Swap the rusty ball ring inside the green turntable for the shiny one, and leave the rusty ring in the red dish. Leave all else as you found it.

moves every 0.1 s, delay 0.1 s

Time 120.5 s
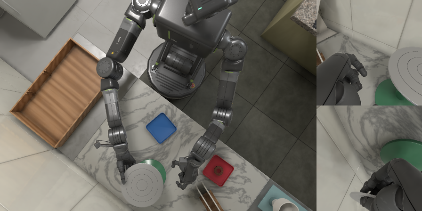C585 R459734184513479403511598481000t516537624i523551625m503553625r488554621l473552609e442726313 L516728194438577484476501597037t515489613i515417614m506456574r490460566l478461559e577752259

R513501498500498499500 L509494505
R510500499
L499498502500500500500
R502498502
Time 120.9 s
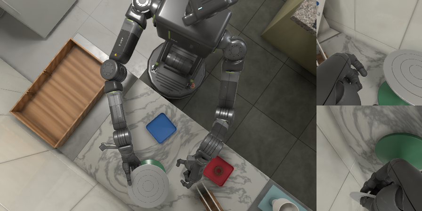C585 R465735183515480403511598481000t516537624i523551625m503553625r488554621l473552609e446726311 L519726195436575484476500597037t515489613i515417614m506456574r490460566l478461559e580753260

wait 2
R500497502
hold
R499499503
R498503504500500500500
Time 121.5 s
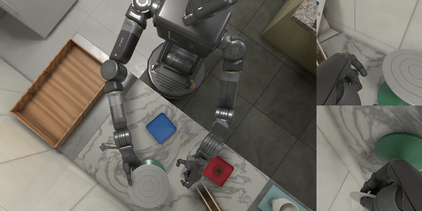C585 R465735183515480403511598481000t516537624i523551625m503553625r488554621l473552609e447726311 L519726195436575484476500597037t515489613i515417614m506456574r490460566l478461559e580753260

R498505505
R499505504500500500500
R500504503
R500505502
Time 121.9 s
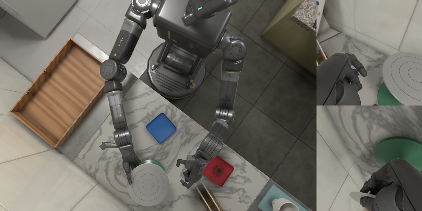C585 R464738183515481403509598482000t516537624i523551625m503553625r488554621l473552609e446727311 L519726195436575484476500597037t515489613i515417614m506456574r490460566l478461559e580753260

R500506502
R500507502499500498500
R500508502
R500509502
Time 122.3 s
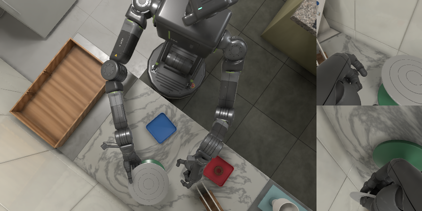C585 R464742183515480403510598481000t516537624i523551625m503553625r488554621l473552609e446729312 L519726195436575484476500597037t515489613i515417614m506456574r490460566l478461559e580753260

R500510502500500498500
R500510502
R500509502499500498500
R501508503
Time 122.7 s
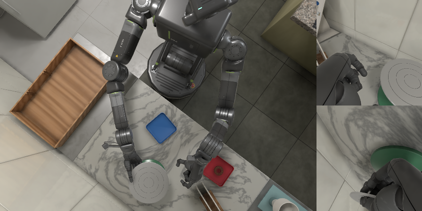C585 R464747183515480403511598481000t516537624i523551625m503553625r488554621l473552609e447732312 L519726195436575484476500597037t515489613i515417614m506456574r490460566l478461559e580753260

R501504503
R500500502
hold
hold
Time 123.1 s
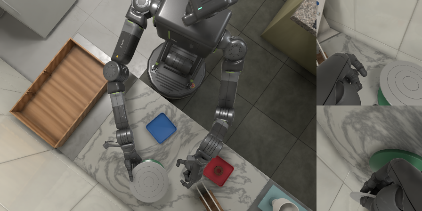C585 R464749183515479403511597481000t516537624i523551625m503553625r488554621l473552609e448734312 L519726195436575484476500597037t515489613i515417614m506456574r490460566l478461559e580753260

hold
R500498503500500500500t502517494i498491497m501493496r500499500l500499500
Rt500499500i500499500m500499500r500499500l500500501
R499499503i500501500m500501500r500501500l500501500
R497499504t500499500i500503500m500502500r500502500l501501499
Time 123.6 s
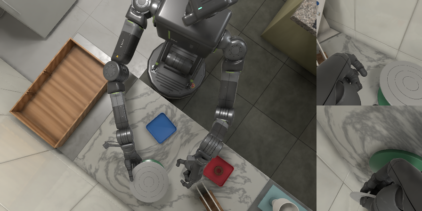C585 R464749183515480403510598481001t516536625i523551626m503553625r488554622l473552610e447734312 L519726195436575484476500597037t515489613i515417614m506456574r490460566l478461559e580753260

R490499507t500499499i500504500m500503499r500503500 L501497503
R483499511t500498500m500503500r500503500l501501499 L504496504
R477499514t500493500i500510500m500508500r500508500l498513500 L506494504
R474497516t500489500i499514500m501513501r500508499l499515501 L507493505
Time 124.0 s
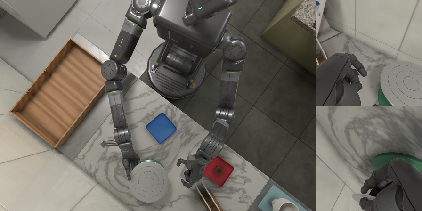C585 R461749185515479403511598481007t515534624i523555626m503556624r488557622l474553609e444734314 L520726196436575484476500597037t515489613i515417614m506456574r490460566l478461559e581753259

R471492517t500485500i499517500m501515501r500511500l499520501e476497515 L508492505
R470487518t500490500i499513500m501512501r500510500l499514500 L509493506
R470484518r500510500l500509499 L508493505
R472485517r500507500 L506494504
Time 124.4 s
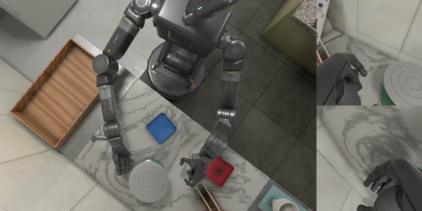C585 R449747192515479403511598481037t515520625i522572626m503572626r488569622l472574610e434734321 L524723197436575484476500597037t515489613i515417614m506456574r490460566l478461559e583752259

R477487514 L504495504
R484491510 L503497503
R493494505 L502498502
hold
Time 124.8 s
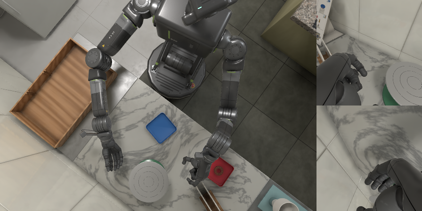C585 R439742198515479403511598481042t515518625i522575626m504575626r488576622l473578609e427732326 L526722198436575484476500597037t515489613i515417614m506456574r490460566l478461559e584752259

hold
hold
hold
hold
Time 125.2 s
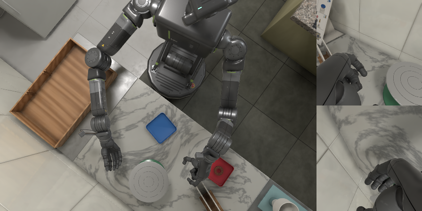C585 R438741198515479403511598481042t515518625i522575626m504575626r488576622l473578609e426732326 L526722198436575484476500597037t515489613i515417614m506456574r490460566l478461559e584751259

hold
hold
hold
hold
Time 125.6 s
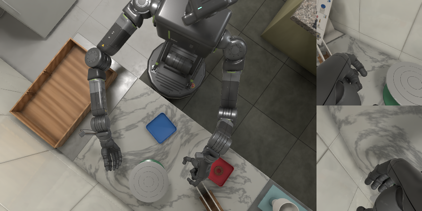C585 R438741198515479403511598481042t515518625i522575626m504575626r488576622l473578609e426732326 L526722198436575484476500597037t515489613i515417614m506456574r490460566l478461559e584751259

done
